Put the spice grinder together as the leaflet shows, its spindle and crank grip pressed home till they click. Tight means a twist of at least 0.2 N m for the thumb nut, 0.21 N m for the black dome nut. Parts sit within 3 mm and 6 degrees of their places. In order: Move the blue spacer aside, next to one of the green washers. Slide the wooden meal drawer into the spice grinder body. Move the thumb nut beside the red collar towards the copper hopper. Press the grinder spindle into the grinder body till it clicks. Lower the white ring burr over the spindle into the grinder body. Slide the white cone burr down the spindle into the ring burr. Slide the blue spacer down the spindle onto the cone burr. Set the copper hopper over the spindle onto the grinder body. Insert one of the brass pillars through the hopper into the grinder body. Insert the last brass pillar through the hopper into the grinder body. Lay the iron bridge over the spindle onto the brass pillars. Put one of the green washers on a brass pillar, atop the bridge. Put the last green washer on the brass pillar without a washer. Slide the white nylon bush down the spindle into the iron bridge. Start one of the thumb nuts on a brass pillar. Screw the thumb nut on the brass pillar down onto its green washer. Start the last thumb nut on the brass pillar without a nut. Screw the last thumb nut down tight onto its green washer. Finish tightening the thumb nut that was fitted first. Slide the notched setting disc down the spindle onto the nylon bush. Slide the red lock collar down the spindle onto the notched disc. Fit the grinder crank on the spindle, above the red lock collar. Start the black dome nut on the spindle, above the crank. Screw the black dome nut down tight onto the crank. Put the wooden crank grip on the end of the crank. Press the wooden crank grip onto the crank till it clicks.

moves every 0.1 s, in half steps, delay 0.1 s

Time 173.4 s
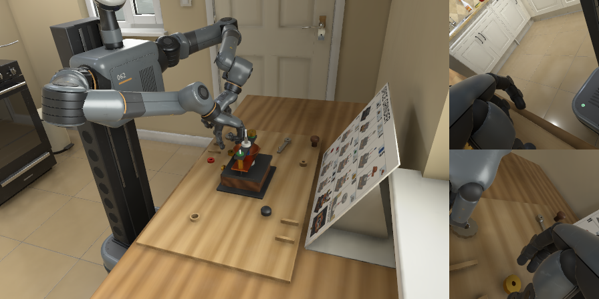C531 R494635484500600499595500532038t516519624i526574625m506575625r487540567e404565419 L483637519500600501578499562029t517485608i527422609m506456574r487460566e496571618

R500500500
hold
hold
hold
R499498499
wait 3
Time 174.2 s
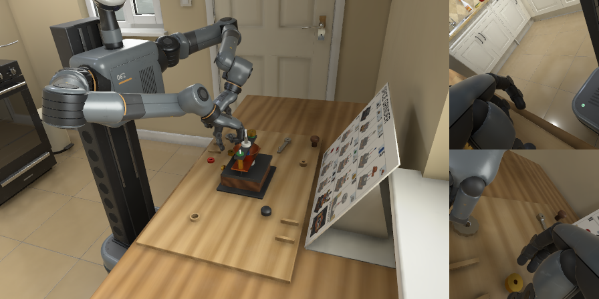C531 R494635484500600499595500532038t516519624i526574625m506575625r487540567e404566418 L483637519500600501578499562029t517485608i527422609m506456574r487460566e496571618

R501514499
R501526499
R500528500e506512500
R499520501e501504499
R499512501
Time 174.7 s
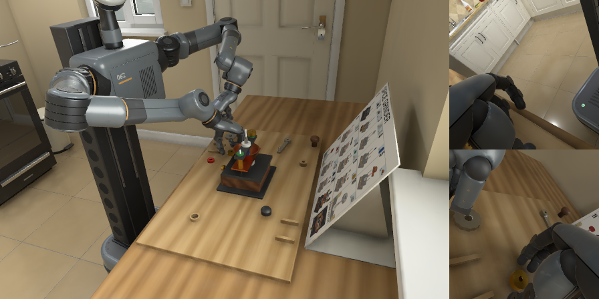C531 R494640484500600499595500532038t516519624i526574625m506575625r487540567e405569418 L483637519500600501578499562029t517485608i527422609m506456574r487460566e496571618

hold
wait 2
Rt500505500i500495500m500494500
hold
Rt500505500i499495500m500494500
Rt500504500i499495500m500494500
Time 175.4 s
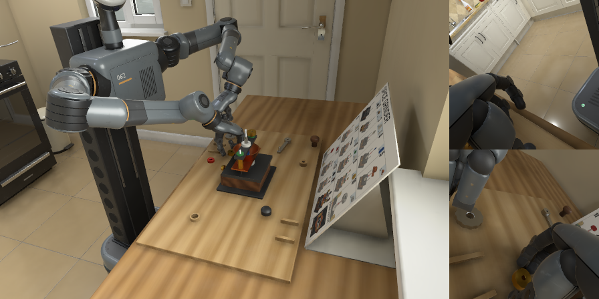C531 R494641484500600499595500532030t517523624i526570625m506569625r487540567e405569418 L483637519500600501578499562029t517485608i527422609m506456574r487460566e496571618

Rt500504500i499495500m500494500
Rt500504500i499494500m500494499
Rt500504500i499494500m500498499
Rt500501499i500499499m500498499
Rt501506499i500498499m500496499r500500499
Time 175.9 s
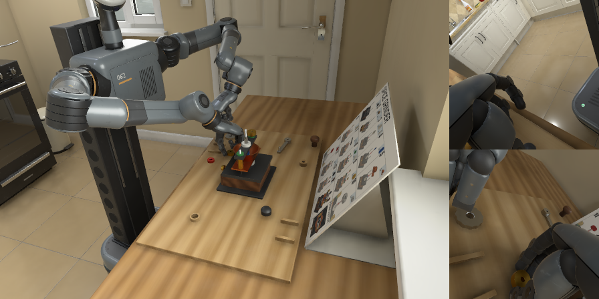C531 R494641484501600499595500532021t516526624i525564625m506564625r487540567e405569418 L483637519500600501578499562029t517485608i527422609m506456574r487460566e496571618

Rt501512497i500496498m500494498r500500497
Rt502514496i500494498m500493497
Rr500500497
R500488500t501513497i499493499r500500497
R500466500m500493498r500500497
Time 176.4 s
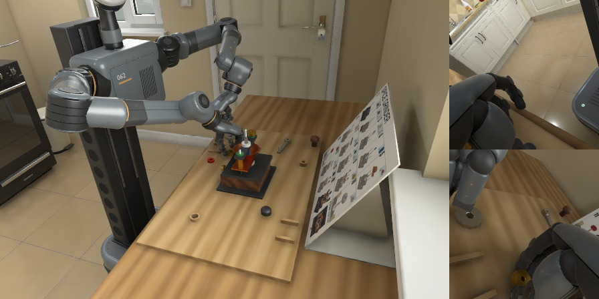C531 R494641484500600500595500532019t517528623i525564624m506563624r487540563e405568418 L483637519500600501578499562029t517485608i527422609m506456574r487460566e496571618

R500438497i499493498r500500497
R501412496
R503400486r500501497
R503398475500498500500
R507404456500494500500e465452504
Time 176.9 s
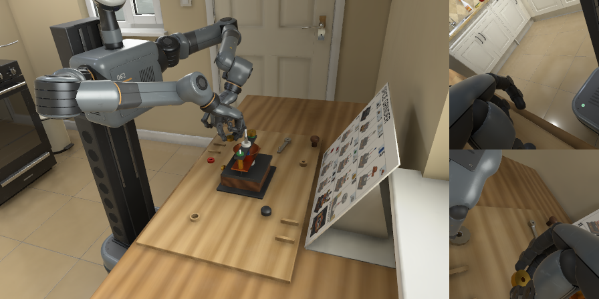C531 R494621482501600500595499532019t516527623i525563624m506563625r487541559e399557419 L483637519500600501578499562029t517485608i527422609m506456574r487460566e496571618

R509412439500492500500r500501499e468462504
R512424425500492500500e469478500
R512438414499492501500e475490497
R512448405499490501500e480498497
R513454404500490500500e489502497
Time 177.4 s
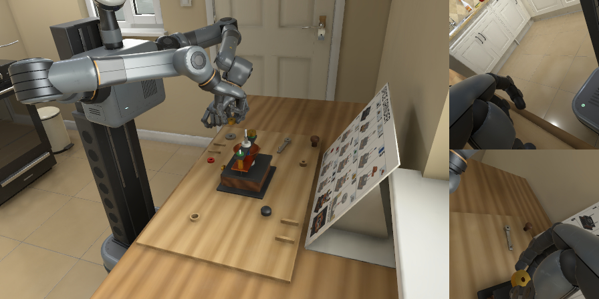C531 R497600463501600499592500539019t516527623i525563624m506563625r487542557e391551419 L483637519500600501578499562029t517485608i527422609m506456574r487460566e496571618

R515456402500490500500
R513456401499490501500
R511486415499490501500
R507538442
R504570467500498500500
